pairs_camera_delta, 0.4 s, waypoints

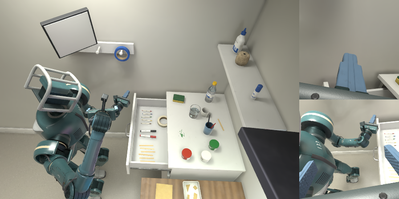R -221 48 954, -20 -19 96, 98 -9 19, 110. L -165 -55 1549, 40 -71 57, 92 29 -28, 0. Camera 2179, 3 -65 -76

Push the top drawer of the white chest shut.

R: position x=+0 y=+0 z=+0 | L: position x=-2 y=+91 z=+23 rotation rx=-13.7 ry=-2.1 rz=+22.3 grip=+1
